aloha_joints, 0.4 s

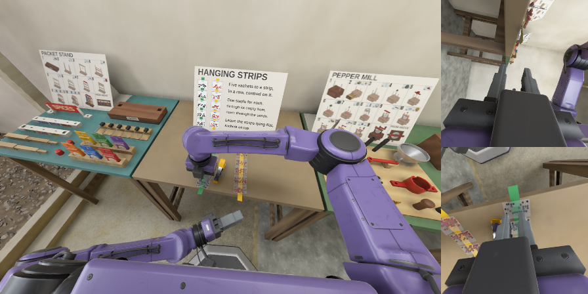R joints 94 6 86 96 -54 -104 -49, 394 86 801, 0 1 -100, 15 99 1, 16. L joints 5 53 108 136 -93 16 15, 273 -45 762, 44 -90 0, 1 1 100, 30. Torso joints 594. Base. Camera 127 6 1306, 64 4 -76, 7 -100 0
[0.091, 0.930, 1.885, 2.376, -1.627, 0.286, 0.269, 0.31, 1.649, 0.110, 1.502, 1.675, -0.935, -1.809, -0.864, 0.17, 0.594, 0.000, 0.000, 0.000]

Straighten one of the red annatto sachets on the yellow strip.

[0.090, 0.931, 1.885, 2.377, -1.627, 0.287, 0.268, 0.31, 1.682, 0.405, 1.535, 1.958, -0.886, -1.859, -0.906, 0.17, 0.594, 0.000, 0.000, 0.000]
